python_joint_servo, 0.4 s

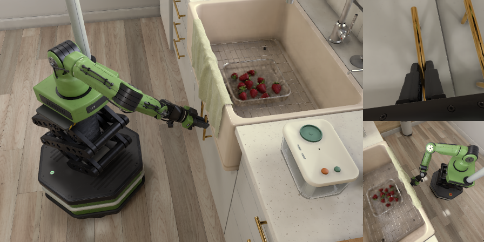R joints 6 90 40 96 -8 -37 -66, 501 293 550, 59 57 -57, -70 71 0, 12. Torso joints 20. Camera 1032 -670 1779, -38 55 -74, 82 57 1
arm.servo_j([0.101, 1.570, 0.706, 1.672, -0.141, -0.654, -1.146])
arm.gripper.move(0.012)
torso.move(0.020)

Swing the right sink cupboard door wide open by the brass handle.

arm.servo_j([0.235, 1.525, 0.601, 1.848, -0.307, -0.622, -1.323])
arm.gripper.move(0.000)
